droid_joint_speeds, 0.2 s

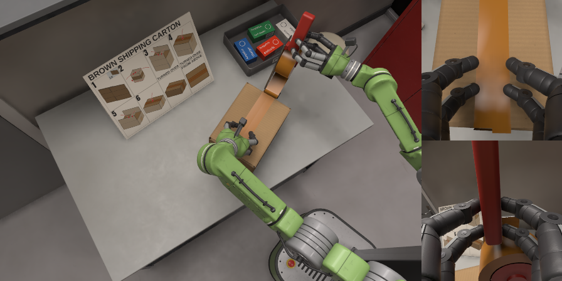R joints 12 -30 68 75 52 -34 77, 666 -237 1230, 99 13 -1, 12 -95 -30, 16, tips 18 -16 145, 18 15 145, -18 17 145, -18 -14 145. L joints 0 23 43 39 80 -118 54, 642 36 1064, 9 -64 -76, -99 -13 -1, 30, tips 18 23 146, 18 -23 147, -18 -23 146, -18 23 146. Torso joints 822. Base. Camera 489 394 2076, 20 -26 -94, -76 -65 2

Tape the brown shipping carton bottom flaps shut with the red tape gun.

[-0.64, -0.31, 0.30, 0.10, -1.35, 0.29, 0.15, 0.99, 0.000, 0.000, 0.000, -0.005, 0.000, 0.003, -0.002, -0.004, -0.005, -0.005, 0.008, -0.003, 0.00, 0.01, 0.00, 0.00, 0.00, 0.00, 0.00, 0.76, 0.000, 0.000, 0.000, 0.000, 0.000, 0.000, 0.000, 0.000, 0.000, 0.000, 0.000, 0.000, 0.000, 0.000, 0.000, 0.00]
